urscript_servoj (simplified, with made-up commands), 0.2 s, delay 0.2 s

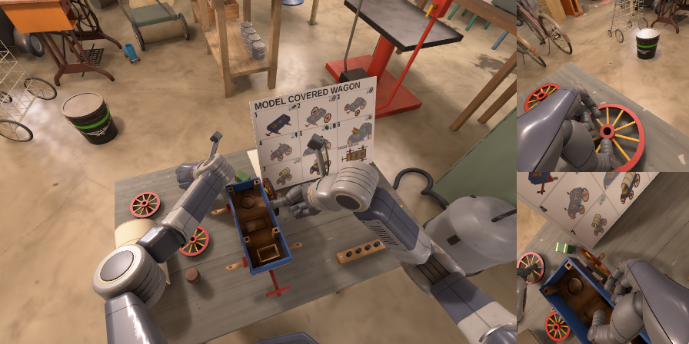R joints 14 50 -49 102 40 -100 127, 494 27 176, 9 81 -58, 48 -55 -69, 20, tips 17 23 106, 17 72 108, 6 43 75, -10 41 66, -21 39 60. L joints 18 68 -84 47 26 -73 123, 714 239 28, 39 -11 -92, -27 -96 0, 20, tips 16 -23 107, 17 -72 108, 6 -44 74, -10 -40 66, -21 -39 60. Torso joints 534. Base. Camera 204 122 731, 57 -10 -81, -16 -99 2
right: servoj([0.2453, 0.8744, -0.8514, 1.7718, 0.7005, -1.7518, 2.2081])
right: rq_move(203)
right: set_thumb([0.017, 0.023, 0.106])
right: set_index([0.017, 0.072, 0.108])
right: set_middle([0.006, 0.043, 0.075])
right: set_ring([-0.010, 0.041, 0.066])
right: set_little([-0.021, 0.039, 0.060])
left: servoj([0.3195, 1.1947, -1.4716, 0.8177, 0.4597, -1.2655, 2.1492])
left: rq_move(202)
left: set_thumb([0.016, -0.023, 0.107])
left: set_index([0.017, -0.072, 0.108])
left: set_middle([0.006, -0.044, 0.074])
left: set_ring([-0.010, -0.040, 0.066])
left: set_little([-0.021, -0.039, 0.060])
set_torso([0.534])
set_base([0.000, 0.000, 0.0000])

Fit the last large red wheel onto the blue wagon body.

right: servoj([0.2458, 0.8740, -0.8513, 1.7726, 0.7007, -1.7518, 2.2079])
right: rq_move(202)
right: set_thumb([0.017, 0.023, 0.107])
right: set_index([0.017, 0.071, 0.108])
right: set_little([-0.021, 0.040, 0.059])
left: servoj([0.2696, 1.1688, -1.4633, 0.7175, 0.4456, -1.2052, 2.1567])
left: set_thumb([0.016, -0.022, 0.107])
left: set_index([0.016, -0.071, 0.108])
left: set_middle([0.006, -0.044, 0.075])
left: set_ring([-0.010, -0.041, 0.065])
set_base([0.000, 0.000, 0.0002])
